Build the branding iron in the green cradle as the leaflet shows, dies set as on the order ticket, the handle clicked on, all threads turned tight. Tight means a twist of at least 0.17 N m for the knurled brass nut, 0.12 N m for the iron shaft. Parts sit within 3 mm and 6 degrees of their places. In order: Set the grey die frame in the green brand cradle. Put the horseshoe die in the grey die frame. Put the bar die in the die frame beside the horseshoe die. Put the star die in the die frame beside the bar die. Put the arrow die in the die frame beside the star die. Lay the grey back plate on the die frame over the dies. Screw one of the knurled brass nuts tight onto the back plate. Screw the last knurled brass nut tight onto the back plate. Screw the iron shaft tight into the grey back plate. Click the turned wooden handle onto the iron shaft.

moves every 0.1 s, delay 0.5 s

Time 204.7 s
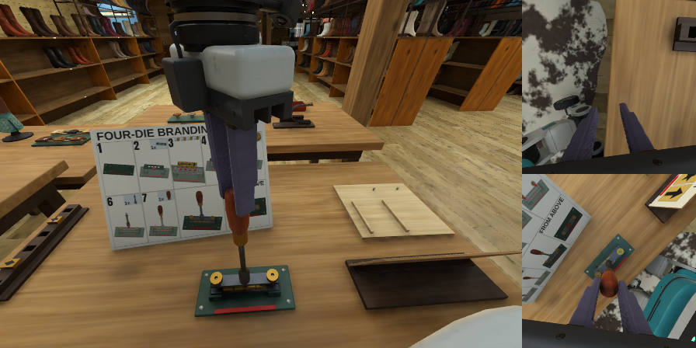C536 R492545295500600500561500421031e567484299 L402589257500600500473500596038e370531189 E476536

R500514500
hold
hold
R501510501
R501506500
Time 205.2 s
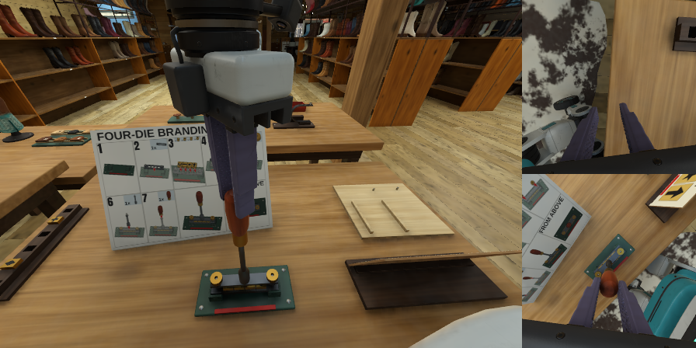C536 R492546295500600500561500421030e567485300 L402589257500600500473500596038e370531190 E476536

R501502500
R500498500
R500497500
hold
hold
R501497499500499500529
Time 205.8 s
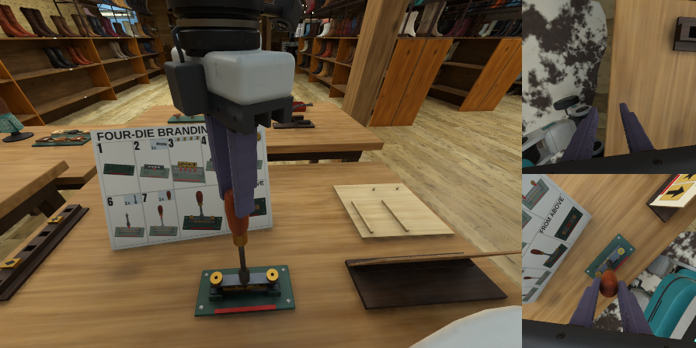C536 R492546295499600500561501421031e567485300 L402589257500600500473500596038e370531190 E476536

hold
hold
hold
hold
R500500500
hold
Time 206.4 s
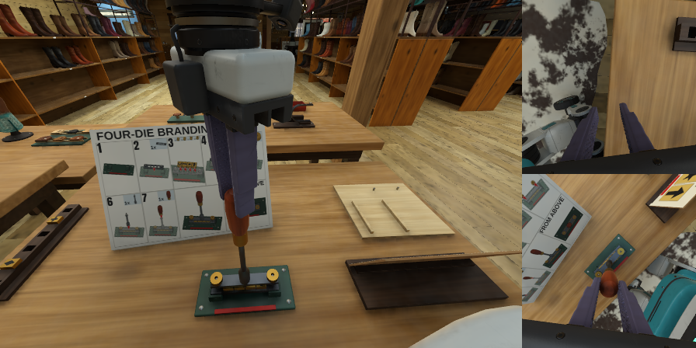C536 R492546295500600500561500421031e567485299 L402589257500600500472500596038e370531189 E476536

hold
R500495500
R500485500
R499477509
R498474525e494497498
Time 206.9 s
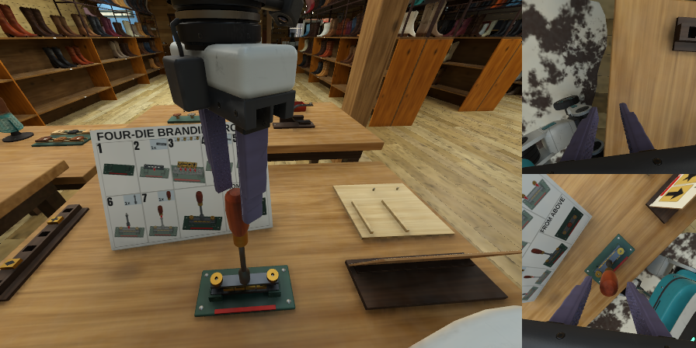C536 R492545295500600500562500421060e567484299 L402589257500600500473500596038e370531189 E476536

R497480540e492501502
R497490549
R497500545
R498505533
R499505519
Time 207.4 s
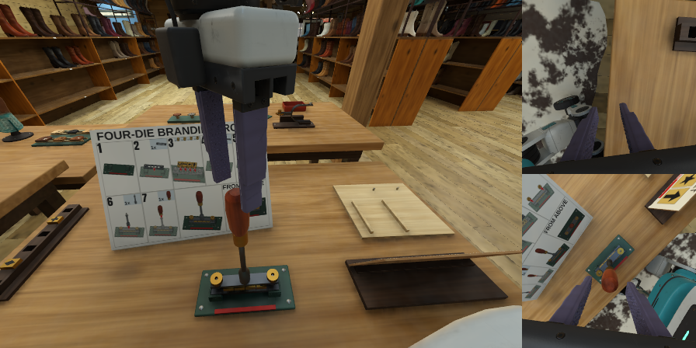C536 R492541295500600500562500421060e566483298 L402589257500600500473500596038e370531189 E476536

R499503508
hold
hold
hold
hold
